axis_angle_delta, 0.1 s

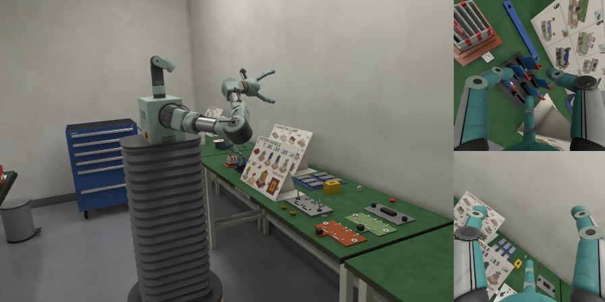R 504 -243 1388, 94 32 -7, 33 -94 3, 142, tips 0 -82 147, 71 41 147, -71 41 147. L 597 307 936, 64 1 -77, 77 1 64, 63, tips 0 40 146, 34 -19 147, -34 -20 146. Base. Camera -335 -1757 1504, 36 90 -24, 92 -39 -6

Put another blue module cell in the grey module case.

right position: 0.0 0.0 0.0
left position: 1.9 0.1 -2.4; rotation: 0.20 -0.17 -0.96 0.4; gripper: 6.3; thumb: 0.0 0.1 0.1; index: 0.0 0.0 0.0; middle: 0.0 0.0 0.0
base: 0.0 0.0 0.0
